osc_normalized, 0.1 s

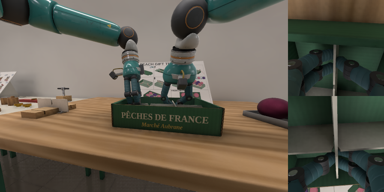R 523 -12 45, 45 6 -89, -5 100 4, 0, tips 0 -7 145, 12 7 146, -12 7 146. L 492 114 46, -10 -17 -98, 99 0 -11, 0, tips 0 6 142, 12 -8 144, -12 -8 144. Base. Camera 178 20 116, 97 21 -12, 21 -98 0

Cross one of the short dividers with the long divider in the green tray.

[0.000, 0.000, 0.000, 0.000, 0.000, 0.000, 1.00, 0.000, -0.044, 0.019, 0.000, 0.038, 0.013, 0.000, 0.044, 0.013, 0.000, 0.000, 0.000, 0.000, 0.000, 0.000, 1.00, 0.000, 0.038, 0.013, 0.000, -0.031, 0.013, 0.000, -0.038, 0.013, 0.000, 0.000, 0.000]
